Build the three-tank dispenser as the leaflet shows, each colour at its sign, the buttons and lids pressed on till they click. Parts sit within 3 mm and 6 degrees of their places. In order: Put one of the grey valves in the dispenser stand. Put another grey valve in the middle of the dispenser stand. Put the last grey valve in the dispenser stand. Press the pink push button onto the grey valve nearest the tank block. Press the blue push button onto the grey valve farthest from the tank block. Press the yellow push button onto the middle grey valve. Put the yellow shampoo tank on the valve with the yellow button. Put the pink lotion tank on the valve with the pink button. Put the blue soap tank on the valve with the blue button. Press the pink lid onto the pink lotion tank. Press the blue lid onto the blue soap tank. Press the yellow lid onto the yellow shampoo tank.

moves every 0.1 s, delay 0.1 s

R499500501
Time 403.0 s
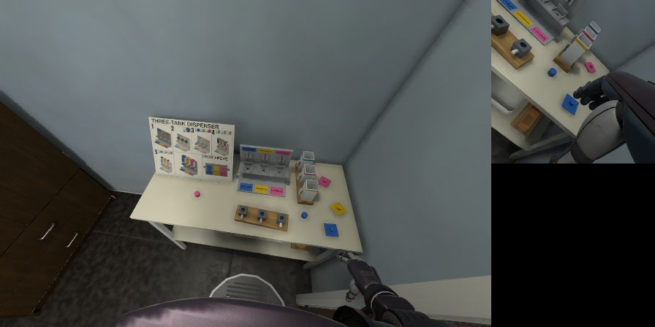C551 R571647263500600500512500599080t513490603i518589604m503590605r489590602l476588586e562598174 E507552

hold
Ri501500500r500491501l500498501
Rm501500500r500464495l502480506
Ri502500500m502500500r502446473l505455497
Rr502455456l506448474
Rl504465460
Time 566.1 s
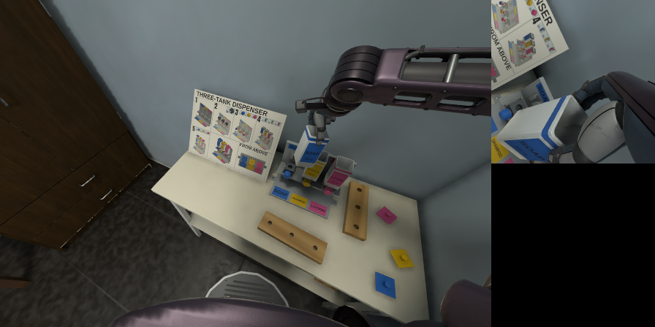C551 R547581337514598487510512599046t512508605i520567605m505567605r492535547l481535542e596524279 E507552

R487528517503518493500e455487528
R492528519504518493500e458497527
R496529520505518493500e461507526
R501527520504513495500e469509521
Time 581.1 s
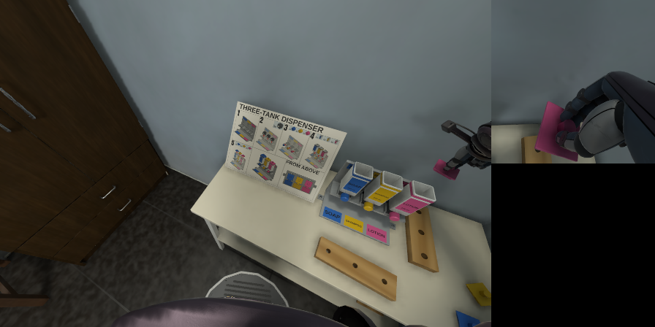C551 R649601325502600500591498542010t513527604i520549605m505550605r492536547l482535542e617548248 E507552

hold
E498500
E482497
E453492
E418487
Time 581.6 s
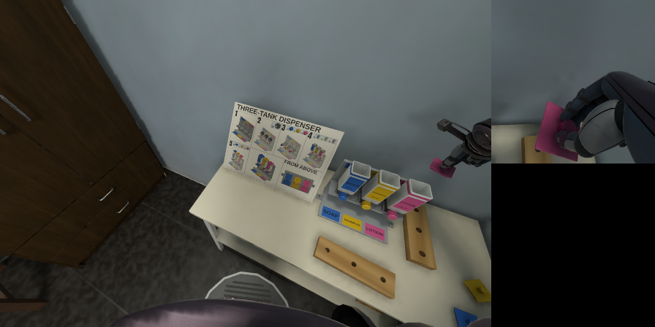C551 R645601330502600500589499545010t513527604i520549605m505550605r492536547l482535542e616548251 E505552

E390482
E376480
E381481
E403485
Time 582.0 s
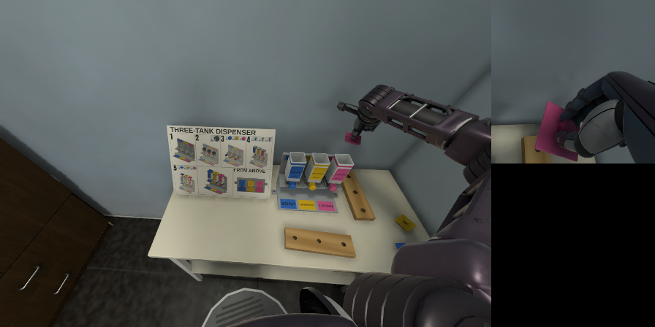C547 R590602381502600501562499579010t513527604i520549605m505550605r492536547l482535542e597550297 E480548

E439490
hold
hold
hold
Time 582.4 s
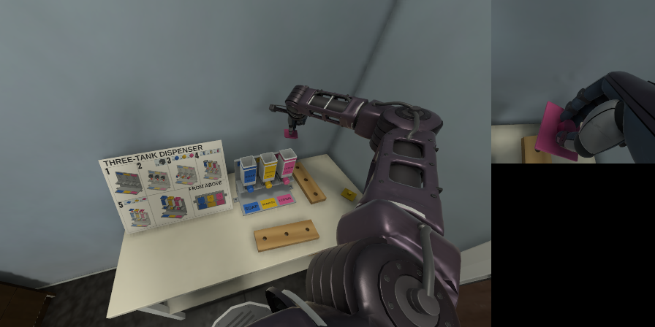C545 R547603398501600501539499592010t513527604i520549605m505550605r492536547l482535542e576551320 E464545

hold
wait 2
R497493492500495499500
R495488484500489499500
R492487471500486499500t501511497
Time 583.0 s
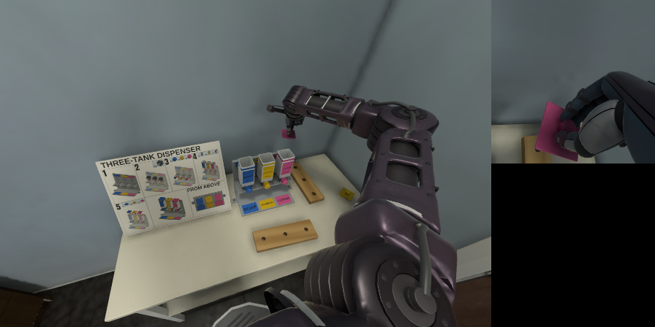C545 R546602398502600501536498593010t513527604i520549605m505550605r492536547l482535542e576551320 E464545

R490491462500486500500
R489497456500486500500t502513496m500494497
R490504457500486500500t502514495i499494498m499493497
R493509465500486500500t502516494i499493497
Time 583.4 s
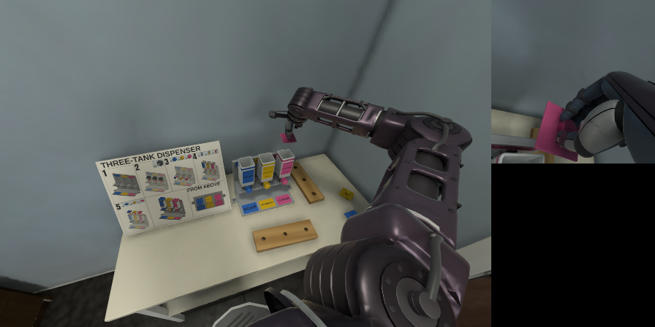C545 R542599384502600502517498599010t513527604i520549605m505550605r492536547l482535542e586553312 E464545

R495512476500487500500
R497509487500492500500t501512496i499494498
Rt500509497i499495499m501495498
R499500499499499501500
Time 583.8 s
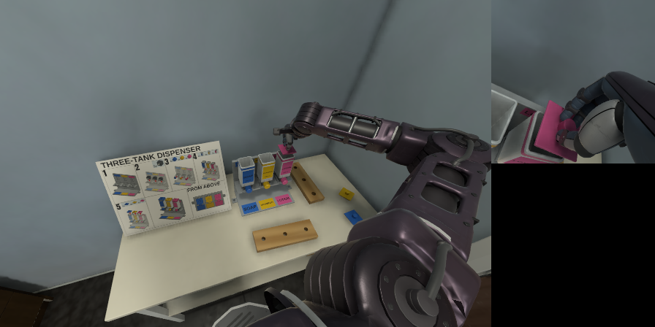C545 R540603374502600503500497600009t514528604i520549605m504550605r492536547l482535542e591556305 E464545

hold
R499499500500500500500t500510497i499495498
hold
hold
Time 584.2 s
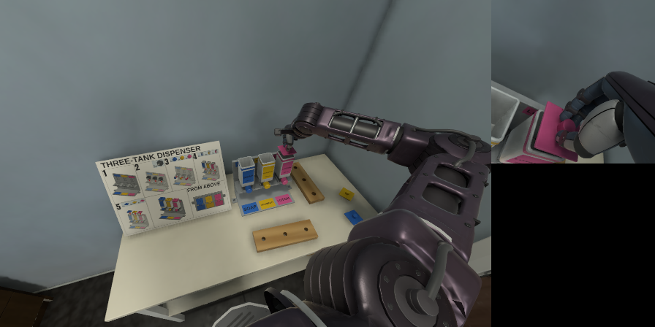C545 R540603374501600502499498600010t514527604i520549606m506550605r492536547l482535542e592556305 E464545

R499500499
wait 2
R499500500
hold
R499500500
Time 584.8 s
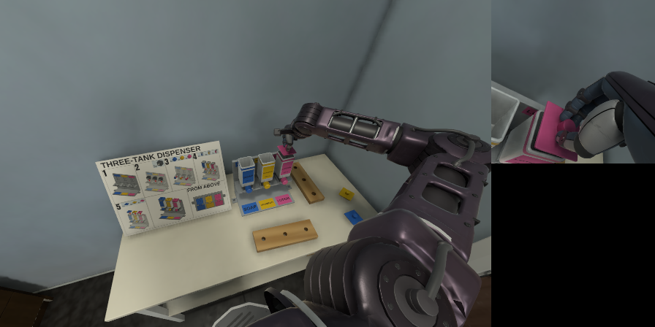C545 R540603374501600503499497600010t513527604i520549605m506550605r492536547l482535542e591556305 E464545

hold
hold
R499502499500500499500
R499504499500499498500
R499505499500499497500
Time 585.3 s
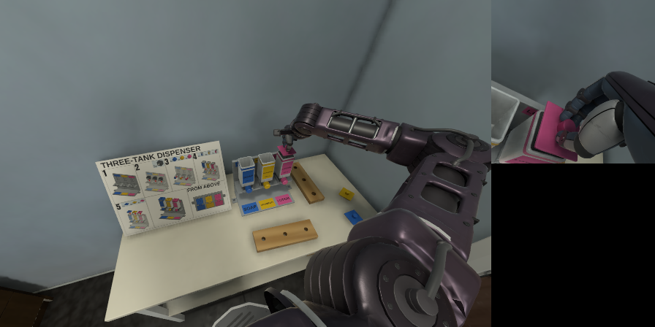C545 R540604374502600502499498600010t513527604i520549605m506550605r492536547l482535542e591555306 E464545

R499504500500499498500
R499504500
R499505499
R499505499
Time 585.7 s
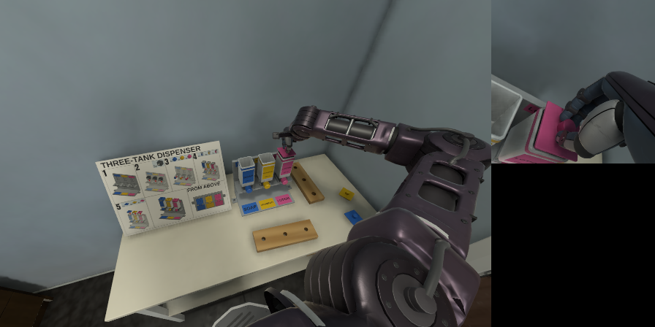C545 R540606374504600502498498600010t513527604i520549605m506550605r492536547l482535542e591555306 E464545

R499505499
hold
hold
hold
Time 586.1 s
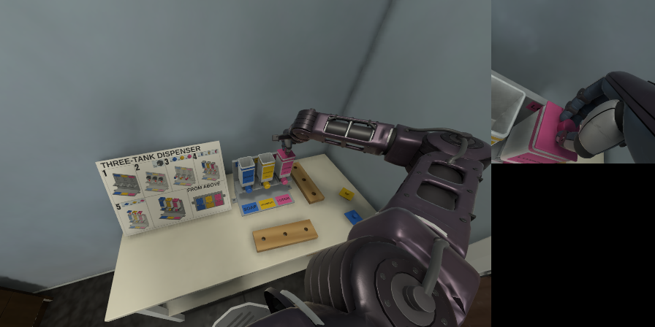C545 R540607374504600502498498600010t513527604i520549605m506550605r492536547l482535542e591556306 E464545

hold
R500502499t500513496i499495498m499493497
R500504499t501519493i498492497m499490495
R499507499i498491497
R499509500t502522491i498490496m499489495
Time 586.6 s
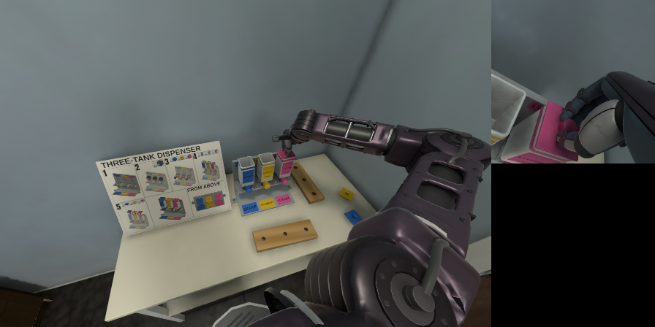C544 R540608374504600503498497600009t513527604i520548605m505549605r492536547l482535542e591556307 E464545

R500510500t502524489i498489495m499488494
R501512500t503526488i498487495m500486494
R501513500i497486494m500487493
R501513500
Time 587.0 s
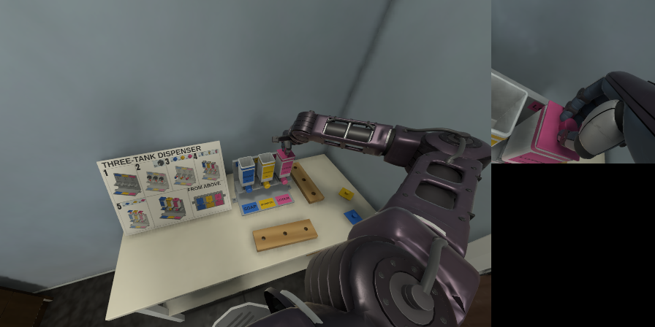C544 R540609375504600504498497600008t513528603i520548605m506550605r492536547l482535542e591556308 E464545

R500513501498500499500
hold
hold
hold
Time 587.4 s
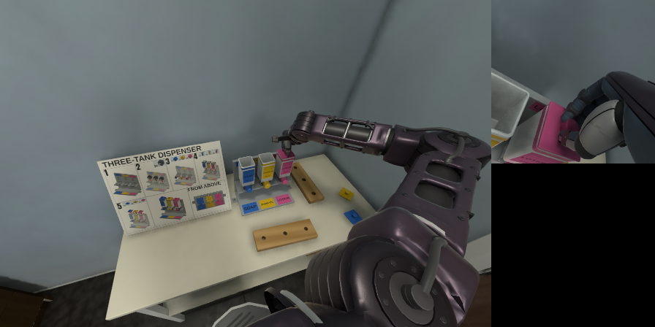C544 R540609375504600503497497600007t511528603i518548605m503549604r492536547l482535542e591556308 E464545

R502509500t504520492i499489496m502489496
R502505500t503517494i500491497m502491497
R501502500t503514495i500493497m502493497
R500500500t501512496i499494498m501493497
R500498499t500511497m500494497
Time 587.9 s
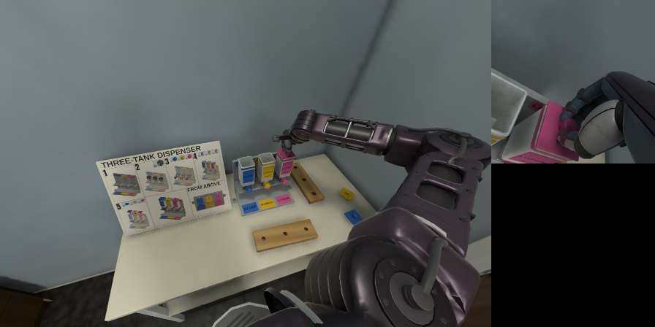C544 R540608374504600502498498600008t513528604i520548605m505550605r492536547l482535542e591556307 E464545

R499497499t500510497i499495498m500495498
R499497499t500510497
Rt501509497
Rt501509498i499496499
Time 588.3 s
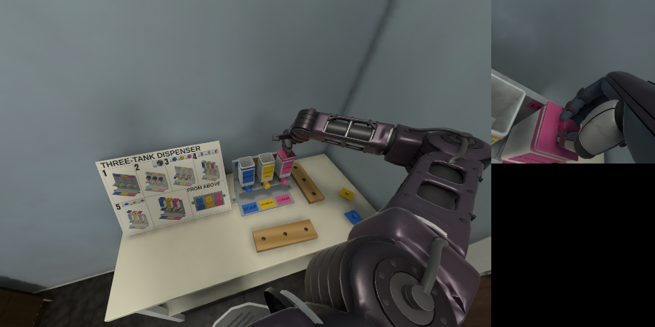C545 R540608374504600502498498600009t513527604i520548605m505550605r492536547l482535542e591555306 E464545

Rm500496498
hold
Ri499496499
hold
R499500500500502500500t500507498i499497499
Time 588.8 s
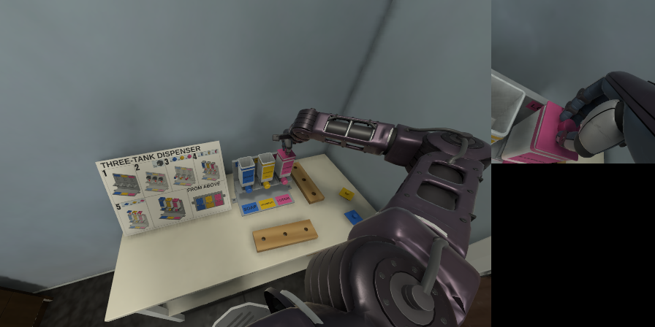C545 R540607374504600502498498600010t513527604i520549605m505550605r492536547l482535542e591555306 E464545

Rt500505499m500496499r500500501l500500501
R499501499
R499500499l501499502
Rt501506498r500500501
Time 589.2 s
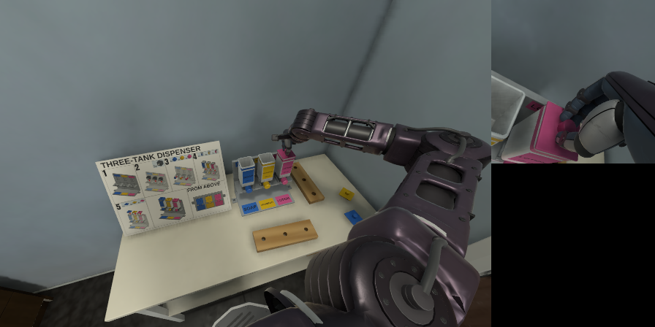C545 R540608374504600502500498600011t513526605i520548605m505550605r492536548l481535543e590555307 E464545

hold
hold
hold
R499500499t500505499i500498500m500497499
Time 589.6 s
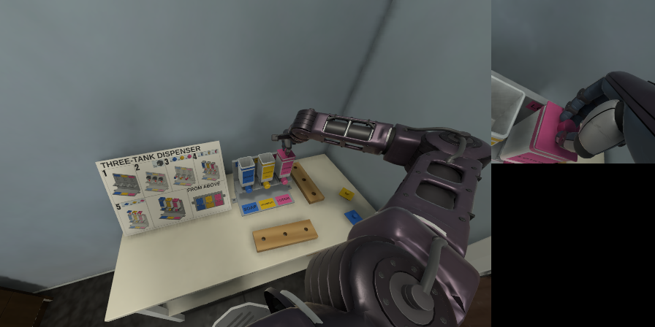C545 R540608374504600502500498600010t513526604i520548605m505550605r492536549l482534544e590555307 E464545

R499501499t500502500i500499500m500499500
Rt500499500i500501500m500501500
R499500499500501500500t500497500i500503500m500503500
Rt500495500i500505500m500505500
Rt500491500i500512500m500511500r500499502l500500501
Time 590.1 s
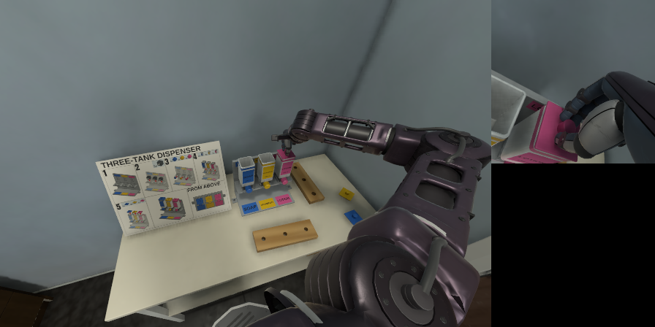C544 R540608374504600502500498600013t513524604i520550606m505551606r492536549l482534544e590555307 E464545

Rt500494500i500509500m500508500r500499504l500498502
Rr500500503l501498503
Rt499500500r500500503
R500496499l500500501
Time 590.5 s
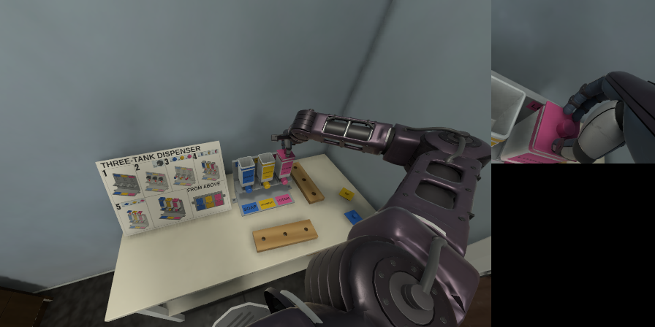C545 R540608374504600502500498600030t513517604i520560606m506560606r492535552l482533546e590555307 E464545

R500487499r500500502l500500501
R501479498501501499500t500501500l500500501
R502475497501503499500
R508479493501507498500r500500501l500500501
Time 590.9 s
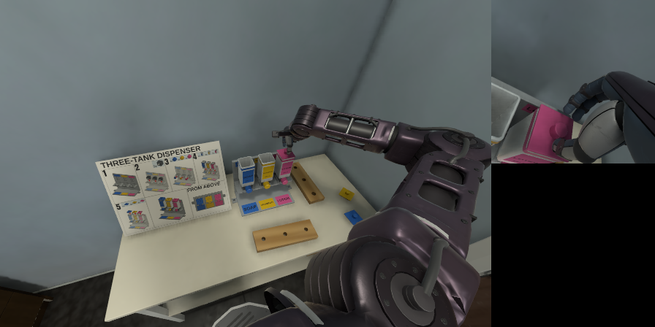C545 R540604374505600502501498600030t512518604i520560606m506561606r492535554l482532548e591555306 E464545

R517490488501513496500l500500501
R525505484501517495500r500499501
R528516482501517495500
R531521482502515496500l500501501
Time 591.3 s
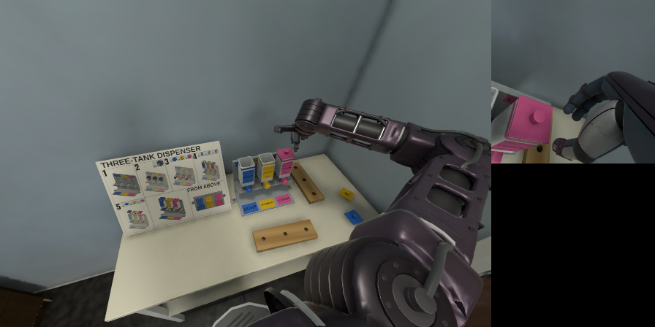C545 R547599370510600502517496598029t512518604i520560606m506561606r492535555l482532549e593556304 E464545

R534527480502514497500
R538532478502514498500
R540535477502514499500
R541535478502514499500
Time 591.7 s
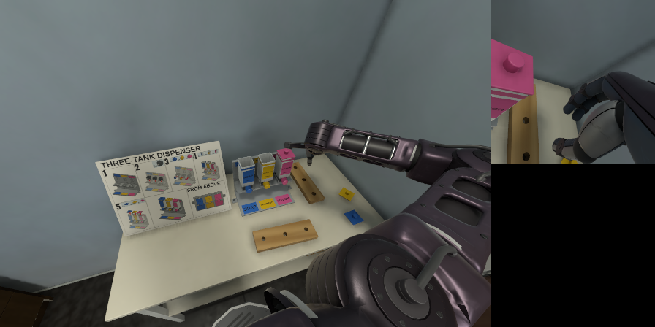C545 R561610362514599503537492593029t512519604i520560606m506561606r492534555l482533550e598557295 E464545

R541535479501513500500
R541536479501512501500
R542536479501512502500
R541535480501512503500
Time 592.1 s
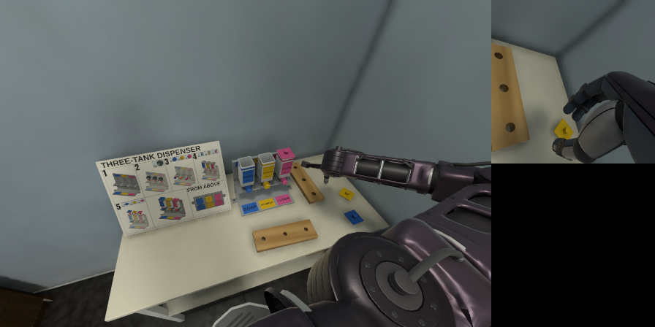C544 R579625353514599502553490584029t512519604i520560606m506561606r492534555l482533550e603557286 E464545

R542535480501512503500
R542535481501513504500e500487504
R543534481500514505500
R542533482499515507500
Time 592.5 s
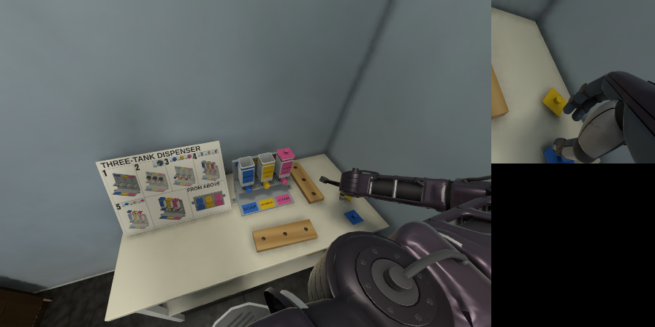C544 R596640345510600502568492573029t512519604i520560606m506561606r492534555l482533550e604556282 E464545

R536529486500514506500e498503506
R527523489500511505500e495501515
R514514494499507503500e495498514
R505505498
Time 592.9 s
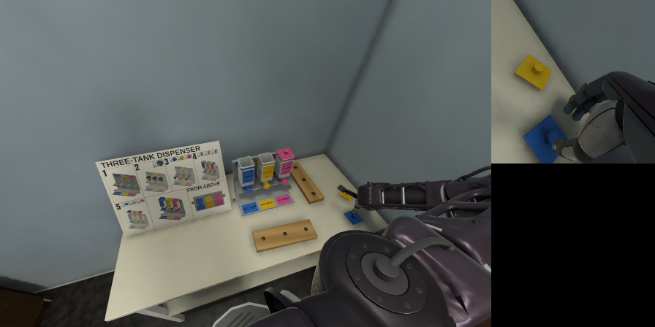C544 R612653338500600500581500558029t512519604i520560606m506561606r492534555l482533550e602554287 E464545

hold
hold
hold
hold
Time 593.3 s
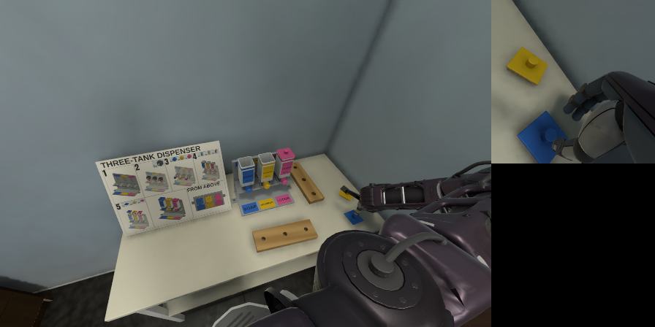C544 R613654338500600499582501557029t512519604i520560606m506561606r492534555l482533550e602554287 E464545

hold
R498499500
hold
R498499500
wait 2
R500507500501500499500e495502510
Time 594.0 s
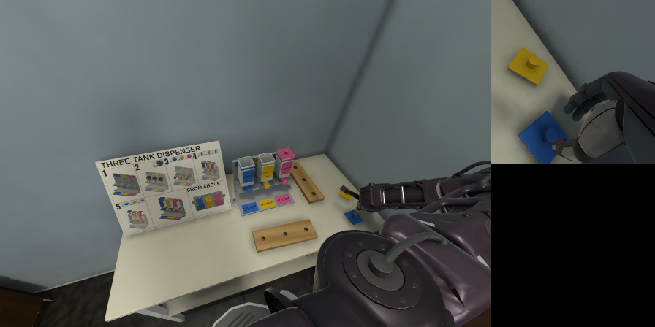C544 R612653338500600499582501557029t512519604i520560606m506561606r492534555l482533550e602554287 E464545

R500514499e491504520
R500518499e489505523
R499517499e488506522
R499514500
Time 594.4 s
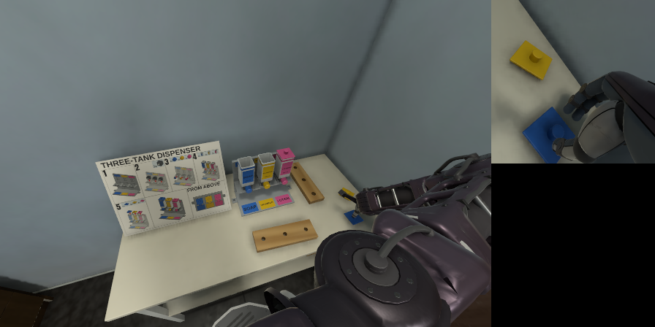C545 R613659338501600500582499557029t512519604i520560606m506561606r492534555l482533550e599555293 E464545

R499511500
R499508500
R499505499
R499502499
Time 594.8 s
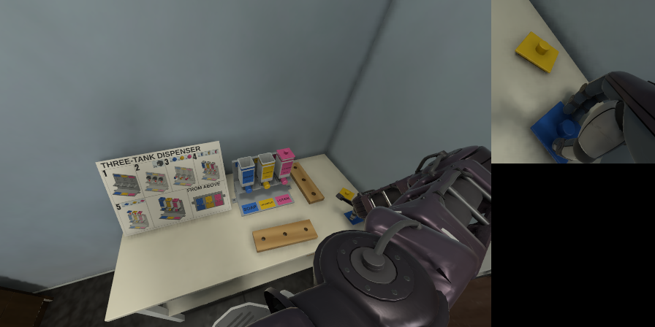C545 R613664338501600500582499557029t512519604i520560606m506561606r492534555l482533550e596558299 E464545

hold
hold
Rt500505500i500494500m500494500
hold
Rt500505500i500494500m500494500
